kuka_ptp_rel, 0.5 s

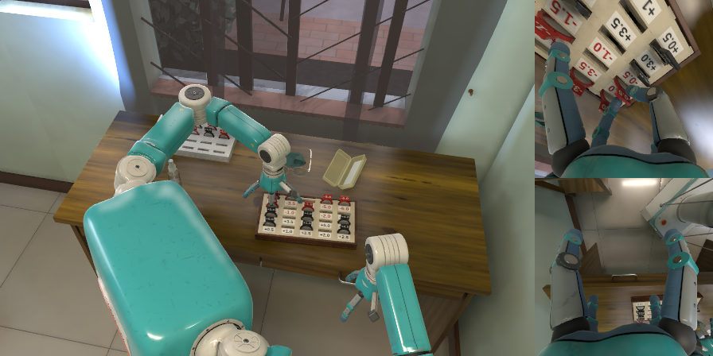R joints 75 71 -42 119 103 -108 -23, 397 -277 181, 0 0 -100, 0 100 0, 126, tips 0 -73 123, 72 0 123, 0 72 123, -72 0 123. L joints 83 56 -71 114 -89 88 -54, 424 183 64, -1 0 -100, -62 -78 0, 12, tips 0 13 123, 85 0 117, 0 -12 123, -85 0 117. Torso joints 304. Base. Camera -80 -592 1197, 35 56 -75, 85 -53 0

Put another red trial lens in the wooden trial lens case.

L: PTP_REL {A1 1.02, A2 0.54, A3 0.88, A4 0.00, A5 1.46, A6 1.03, A7 -0.22}
L: GRIP(16.8)
L: SET_thumb({thumb_x 0.0, thumb_y 1.7, thumb_z 0.0})
L: SET_index({index_x 5.4, index_y 0.0, index_z -4.4})
L: SET_middle({middle_x 0.0, middle_y -2.9, middle_z -0.1})
L: SET_ring({ring_x -7.5, ring_y 0.0, ring_z -6.8})
